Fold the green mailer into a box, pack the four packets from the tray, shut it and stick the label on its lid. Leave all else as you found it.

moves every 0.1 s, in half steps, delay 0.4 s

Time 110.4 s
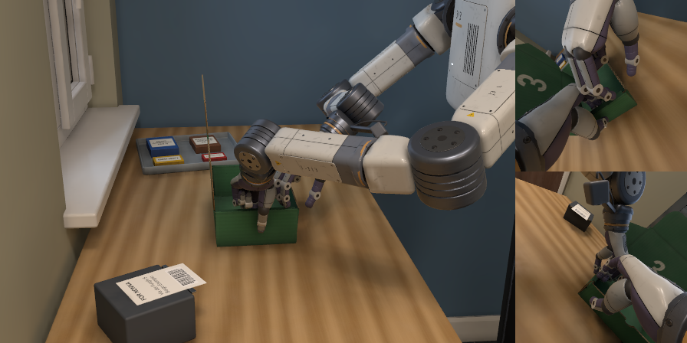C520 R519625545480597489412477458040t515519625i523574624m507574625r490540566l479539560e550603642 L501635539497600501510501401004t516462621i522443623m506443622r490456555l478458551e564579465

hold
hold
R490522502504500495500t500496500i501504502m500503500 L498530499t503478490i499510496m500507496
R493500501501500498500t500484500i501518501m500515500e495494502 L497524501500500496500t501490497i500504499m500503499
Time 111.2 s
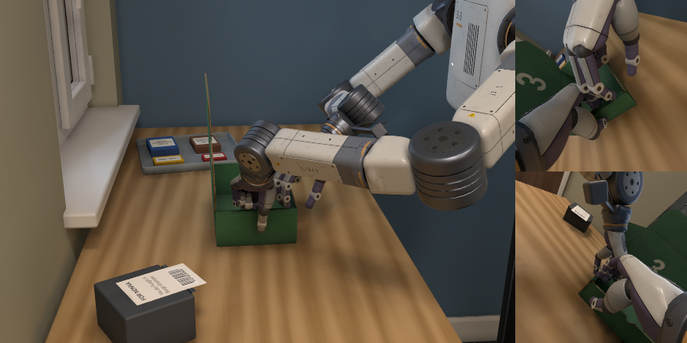C520 R519625545479597488413476458042t515519625i524575625m506576625r490540566l479539560e551604643 L501636539497600501510502401004t516462621i522443624m506443622r490456555l478458551e564579465

R464476574502536496500i500495501m497513498e502492527 L504470495499500502500t499513502i501490501m500491502r500503507l500501503
R457484577502538496500m497511498e503492529 L503440499t499509502i501492501m500493502r500502504l500501503
R455490581502538496500i499503500m499498501 L500420500t500504501i501494501m500496501r500501506l501502504
R457496582503534499500m500495501 L500418500502498501500i500498501r500501505
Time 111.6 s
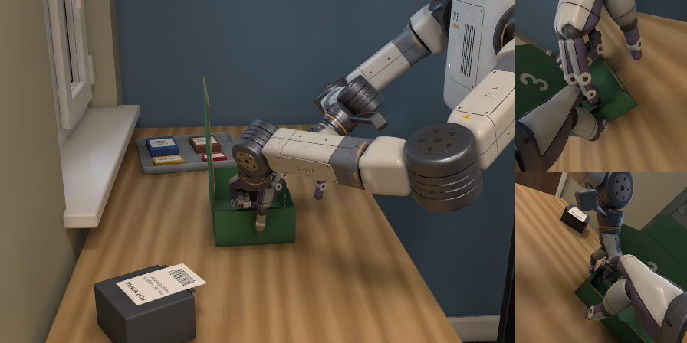C520 R519622548479597488412476458086t515497625i524603624m508592626r490540566l479539560e549602646 L500636540498600502510502401010t516465621i523441624m506441622r490456555l478458551e564579465

R451500590503534499500m501495501 L500432496508488497500l501501503
R446502597503534499500i500499500m501497500e509488551 L498452488515476491500i500501500r500500502
R442504601502534496500 L498466480518468488500r500500501l500500502
R440504601502532496500 L500468470521466487500r500500501e533490468
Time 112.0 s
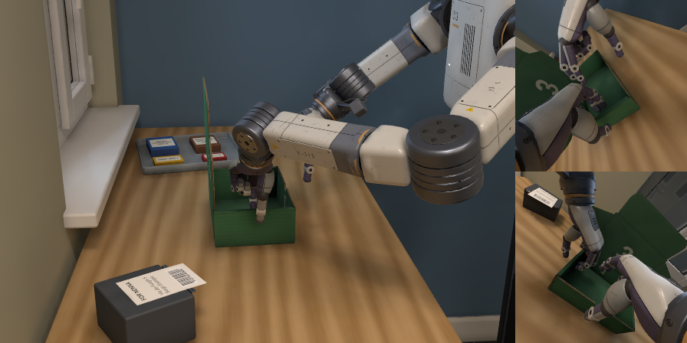C520 R513617562479598493405478479091t515496625i524598625m506605624r490540566l479539560e550601651 L500628539497600501510501401032t515477624i524430625m506431625r490459560l478459554e564575463

R447506588502528496500 L500470463521464487500e539488464
R456506573503522499500 L503472458521464487500
R470506550502516501500 L502476453521466487500
R480508533500512500500 L504476450521466487500
